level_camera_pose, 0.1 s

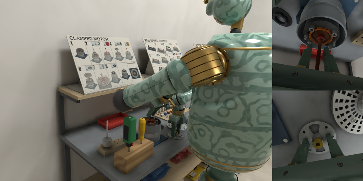R 257 531 1018, 1 100 -1, 69 0 72, 42. L 101 402 976, -38 85 36, -69 0 -72, 27. Base. Camera 548, 1 27 96, 100 -5 0
R564633505501600499569500572042 L525601494462585536431500428027 B500500500

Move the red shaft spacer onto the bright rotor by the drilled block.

hold
